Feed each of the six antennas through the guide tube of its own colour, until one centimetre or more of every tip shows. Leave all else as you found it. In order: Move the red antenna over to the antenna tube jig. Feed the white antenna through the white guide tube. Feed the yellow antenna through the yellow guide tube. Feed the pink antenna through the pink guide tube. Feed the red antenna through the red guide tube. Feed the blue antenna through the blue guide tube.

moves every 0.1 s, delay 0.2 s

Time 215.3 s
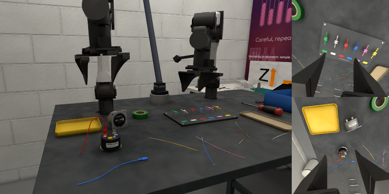C512 R465521396500600500589500545075 L548536440500600500589500546075

hold
R501501500499499500500 L501501499
R504502500499497499492 L504502497500502500493
R508503500497494498500 L507504494500504500500
R512505500496490497486 L511506490500505500493
R517507500494487496500 L515509485499507500500
R520509500493484495493 L519511481499509500492
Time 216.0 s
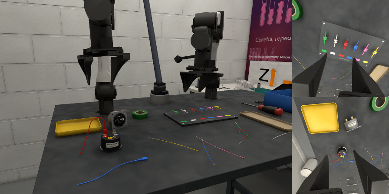C512 R467522396502600498587499550059 L549536438501600500590499543061

R523510500493483495500 L522513479499510500500
R524510500493482494492 L524514477499511499491
R524510500494482493500 L524514477499512499500
R524510500494482493493 L524514476499512500492
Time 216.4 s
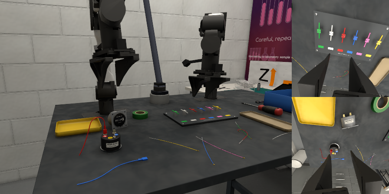C512 R475525395509599491575500566044 L557541432501600500595499532045

R525510500494482492500 L525514476500512500500
R524510500495482492492 L526515476499512500492
R524510501495481492500 L526515476499512500500
R524510501496481492492 L525515476499512499493
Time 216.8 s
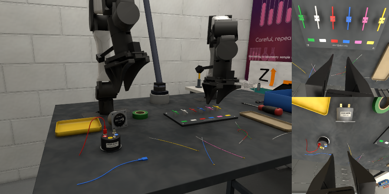C512 R484529395521597486557499582029 L565546423501600499598499518028

R524510501496482491500 L524514476499511499500
R524510501497482491495 L523514477499511500495
R522509501497483492500 L521512479499510500500
R520507501498485492500 L518510482499509500500
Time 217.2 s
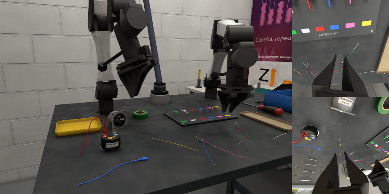C512 R493533395535593488536499593016 L575551414502600498600498503016

R516506501499488494500 L514507486498506500500
R512504501499491495500 L510505489498505500500
R507503500 L506504492
R503501500500498499497 L502503496500501500497
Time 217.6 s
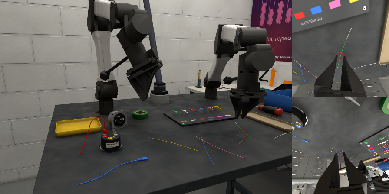C512 R499536396544589493518499598016 L581554409502600497600498493016

L500501498499500500497
R501500500 L501501499
hold
hold
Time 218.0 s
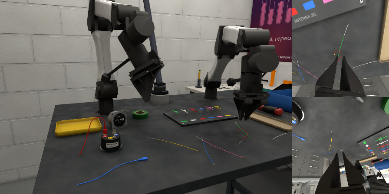C512 R500536396546589494516499599013 L582555407502600496600498491013

hold
hold
L500506500501501500500
L499511499502502500500
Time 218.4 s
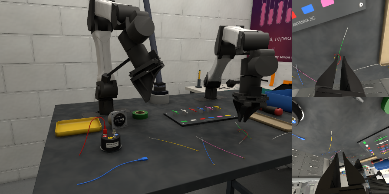C512 R501536396546589494516499599013 L582555407501600496600498491013

L499516498503502500500
L499518498
L499515498501501500500
L499513500502500500500
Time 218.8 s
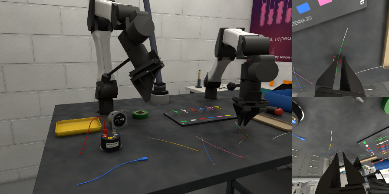C512 R501536396546589494516499599013 L581560406502600499599498489013

L499508499
L500508499501500501487
hold
hold
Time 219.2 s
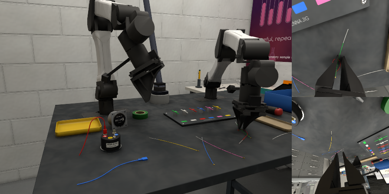C512 R501536396546589494516499599013 L581561407502600500599498489005

hold
hold
hold
hold
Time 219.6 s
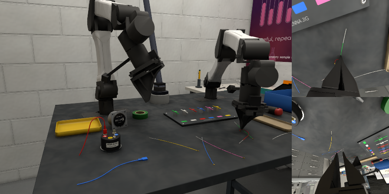C512 R501536396546589494516499599013 L581561407502600500599498489000

hold
hold
L498506499500500500500
L496503500499500500500
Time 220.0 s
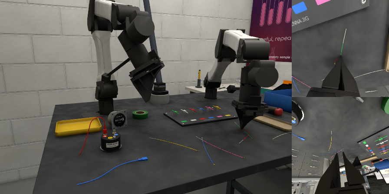C512 R501536396546589494516499599013 L581561407502600500599498489000

L491500500
L483498502499499501500
L474492500498498503500
L470489499497496504500
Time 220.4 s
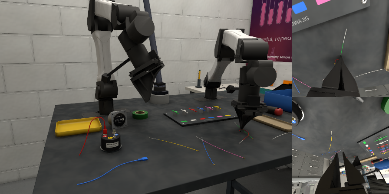C512 R501536396546589494516499599013 L579561407502600499599498489000

L467485497496492505500
L465485498496488506500
L462487499498485507500
L460492500499483508500
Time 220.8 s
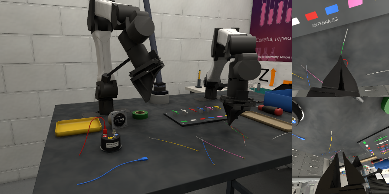C512 R501536396546589494516499599013 L567556406497600494600503498000

L459496502500481507500
L459499504502480506500
L462501506503482505500
L467500505501485505500
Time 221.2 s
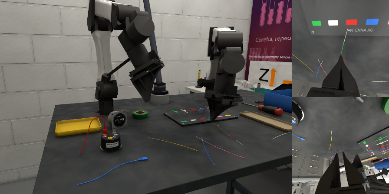C512 R501536396546589494516499599013 L552554407490599493597512521000

L476503508501490502500
L485504510502494500500
L493504510502497499500
L497503509502499498500
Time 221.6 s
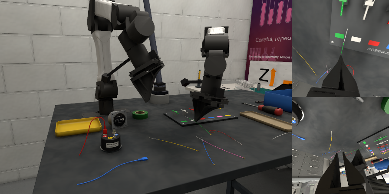C512 R501536396546589494516499599013 L543555409487599492592515535000

L499502506
hold
hold
hold
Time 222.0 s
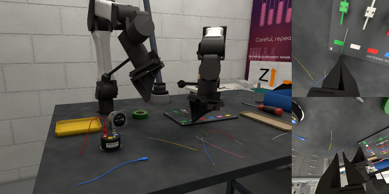C512 R501536396546589494516499599013 L542556412489599494592513536000

hold
hold
hold
L498496501
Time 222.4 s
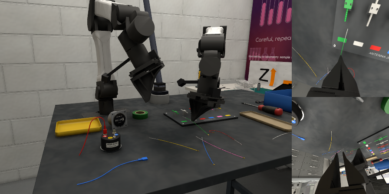C512 R501536396546589494516499599013 L542556411489599494592513536000

L495494501
L494494501
L495496501
L497498501
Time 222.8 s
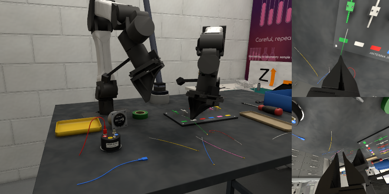C512 R501536396546589494516499599013 L540554412488599493592513536000

hold
hold
hold
hold
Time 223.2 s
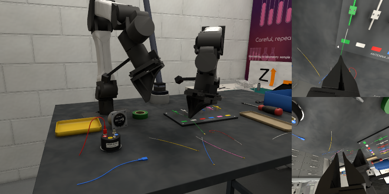C512 R501536396546589494516499599013 L539554412488599493592513536000

hold
L500502502
L500503503
L500503502
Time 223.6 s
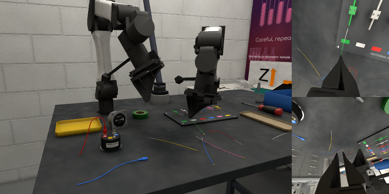C512 R501536396546589494516499599013 L539554412488599494592513536000

hold
hold
L500499500
hold
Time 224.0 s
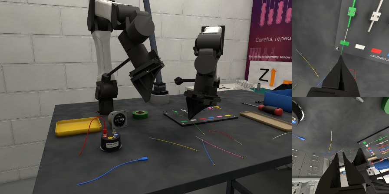C512 R501536396546589494516499599013 L539555413488599494592513536000

L500498501
L499497502
hold
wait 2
L501500503
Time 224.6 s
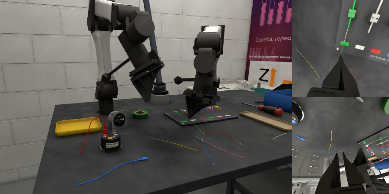C512 R501536396546589494516499599013 L539554413488599494592513536000

L500500505
L500501504
hold
hold
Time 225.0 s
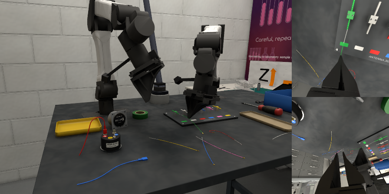C512 R501536396546589494516499599013 L539554414488599494592513536000

hold
L500499503
L499500507
L497501512
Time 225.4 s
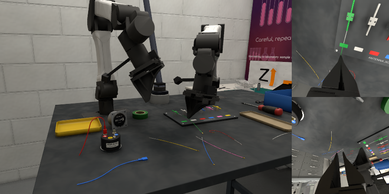C512 R501536396546589494516499599013 L539554415488599494592513536000

L495502515
L494501517
L494501518
L494501519
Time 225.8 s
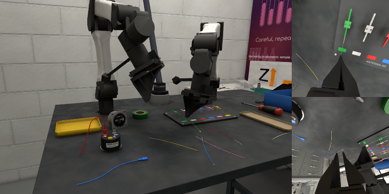C512 R501536396546589494516499599013 L537555419488599493592513536000

L494501518
L495501515
L497500511
L499500507
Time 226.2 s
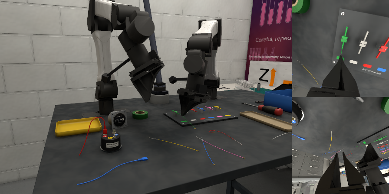C512 R501536396546589494516499599013 L535555426489599493592513536000

hold
hold
hold
hold
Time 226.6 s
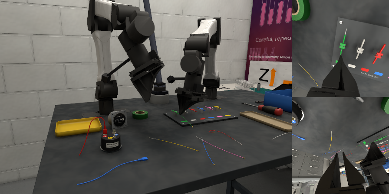C512 R501536396546589494516499599013 L535556428488599494592513536000

L500499500500499500510
L500499500500499500509
hold
hold
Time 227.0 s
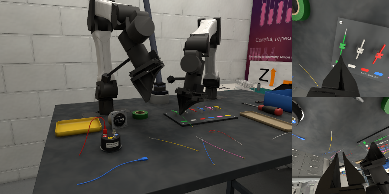C512 R501536396546589494516499599013 L535556428488599494592513537010

hold
hold
hold
hold
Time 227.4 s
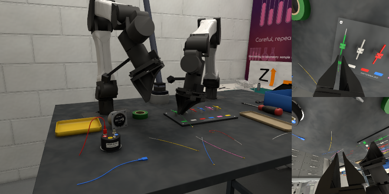C512 R501536396546589494516499599013 L535556428488599494592513537008

hold
hold
L501497500499500500505
L503495498499499500504
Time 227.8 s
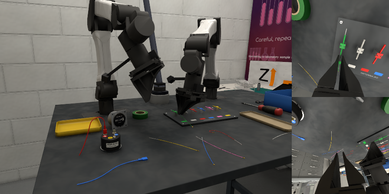C512 R501536396546589494516499599013 L535556428488599494592513537008

L507494496500496499500
L511493494500493499500
L518492491500489499500
L523493489500486499500
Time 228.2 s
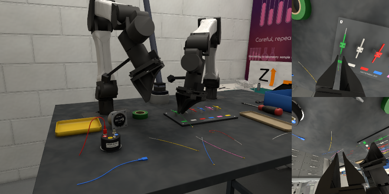C512 R501536396546589494516499599013 L536554427489599493591513540012

L528496488501483499503
L531499487501481499500
L533501487501479499500
L534501487500478498500
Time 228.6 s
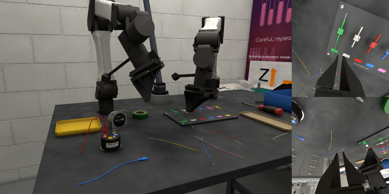C512 R501536396546589494516499599013 L545552423492599492582512556015

L535501486500478498500
L535501486501478499500
L535501486501478499500
L534501487501479499500
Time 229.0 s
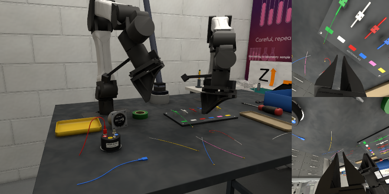C512 R501536396546589494516499599013 L558553418496599491564510577015

L534502486501479499500
L534502486501478499500
L534502486502478499500
L533502487502478499500
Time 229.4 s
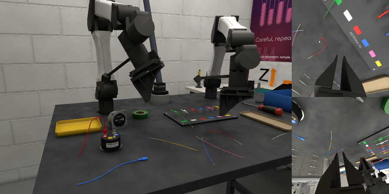C512 R501536396546589494516499599013 L570553413500600491540508591015

L534503487502479499500
L534503487501479499500
L534502487501479500500
L534502487502478500500
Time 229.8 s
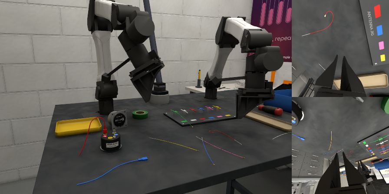C512 R501536396546589494516499599013 L583554407503600494513505599015

L534502487502478500500
L533502487502478499500
L532502487501479500500
L531502487501480500500
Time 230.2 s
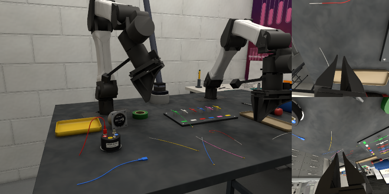C512 R501536396546589494516499599013 L595555402504600497485503599015

L527502488501483500500
L523501490500485500500
L518500492500489500500
L513500494500493499500
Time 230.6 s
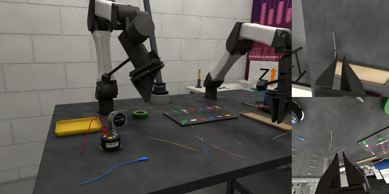C512 R501536396546589494516499599013 L606555398504600501462501592015

L507500495499496499500
L503499497
hold
hold
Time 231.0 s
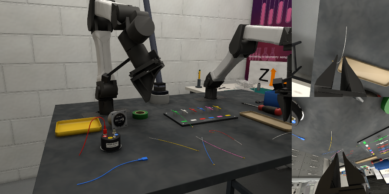C512 R501536396546589494516499599013 L610555396505600501454502589015

L500506501502500501500
L500512502503499501500
L500516502503499501500
L501520502504499501500
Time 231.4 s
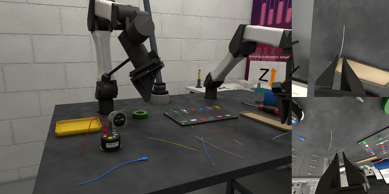C512 R501536396546589494516499599013 L610556396504600502454500589015

L500521502504500502500
L500517501503500502500
L500514500
L501514502503500500485
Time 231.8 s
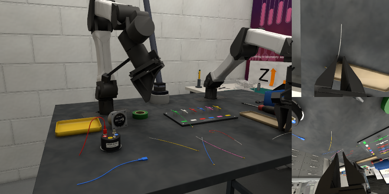C512 R501536396546589494516499599013 L610562397502600506453496588015

L503514502
hold
hold
hold
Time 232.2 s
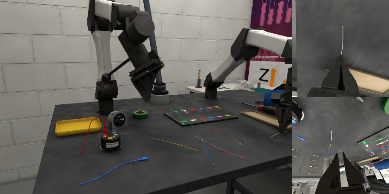C512 R501536396546589494516499599013 L609563398500600508453493588000

hold
L502509497500500497500
L498504497499501497500
L492494495497502497500
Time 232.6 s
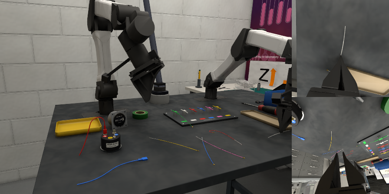C512 R501536396546589494516499599013 L608562398499600508453493588000

L484485494496504499500
L479480496495508500500
L479478498493511500500
L478487503495515500500
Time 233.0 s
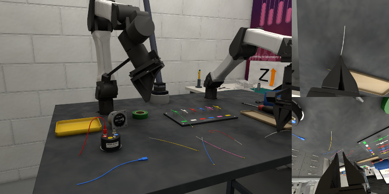C512 R501536396546589494516499599013 L604558396501600503458498591000

L477495506496519501500
L476498507497521501500
L477499507497522501500
L477500507497522501500
